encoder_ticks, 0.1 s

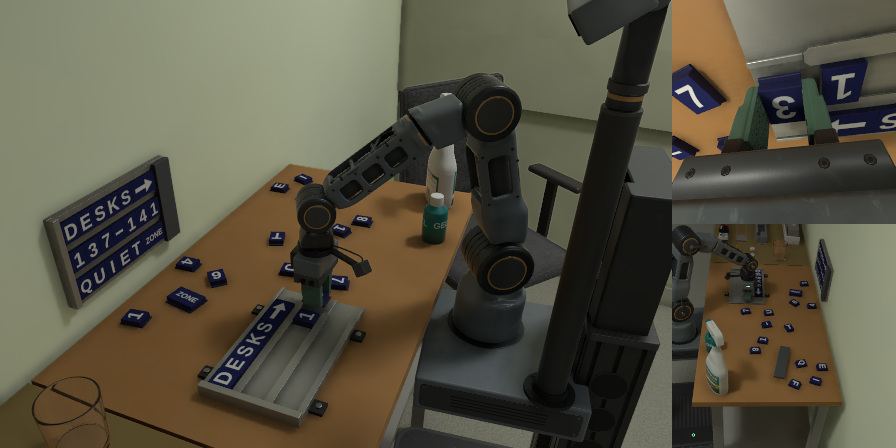R joints -23 5 122 0 53 28, 389 139 40, 0 1 -100, 10 100 1, 33. Torso joints 467. Base. Camera 111 970 690, 24 -84 -49, -96 -27 0
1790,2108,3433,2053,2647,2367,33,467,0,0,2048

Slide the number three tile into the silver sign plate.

1788,2113,3435,2053,2641,2374,24,467,0,0,2048
